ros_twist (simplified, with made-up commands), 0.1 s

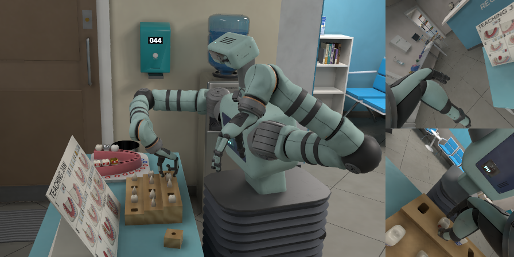R 333 -82 87, 0 0 -100, -99 16 0, 18, tips 12 18 104, 13 60 105, 5 37 62. L 318 449 360, 0 -1 -100, -86 -50 0, 81, tips 13 10 103, 18 -89 104, 3 -90 105. Base. Camera 669 1290 736, -28 -91 -32, -96 28 3

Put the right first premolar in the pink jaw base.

right_twist: {linear: {x: 0.006, y: 0.000, z: -0.023}, angular: {x: 0.00, y: 0.00, z: 0.00}}
right_gripper: {position: 0.012}
right_thumb: {thumb_x: -0.002, thumb_y: 0.012, thumb_z: 0.000}
right_index: {index_x: 0.000, index_y: 0.000, index_z: 0.000}
right_middle: {middle_x: 0.000, middle_y: 0.000, middle_z: 0.000}
left_twist: {linear: {x: 0.000, y: 0.000, z: 0.000}, angular: {x: 0.00, y: 0.00, z: 0.00}}
left_gripper: {position: 0.081}
left_thumb: {thumb_x: 0.000, thumb_y: 0.000, thumb_z: 0.000}
left_index: {index_x: 0.000, index_y: 0.000, index_z: 0.000}
left_middle: {middle_x: 0.000, middle_y: 0.000, middle_z: 0.000}
cmd_vel: {linear: {x: 0.000, y: 0.000}, angular: {z: 0.00}}
